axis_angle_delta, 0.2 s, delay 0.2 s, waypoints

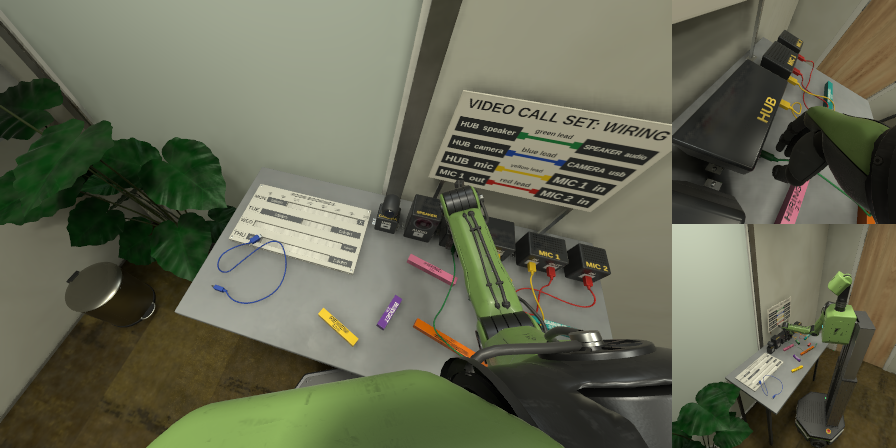R 434 -397 56, 16 14 -98, -53 -82 -21, 21, tips 15 29 124, 24 64 125, 6 64 125, -10 40 66. Base. Head -9 57. Camera 119 -11 761, 53 -8 -84, -15 -99 0

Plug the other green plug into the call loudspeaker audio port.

position: -3.8 1.9 2.7; rotation: -0.93 -0.28 0.24 2.2; gripper: 2.0; thumb: 0.0 0.0 0.0; index: 0.0 0.0 0.0; middle: 0.0 0.0 0.0; ring: 0.0 0.0 0.0
base: 0.0 0.0 0.0
head: 0.1 0.0
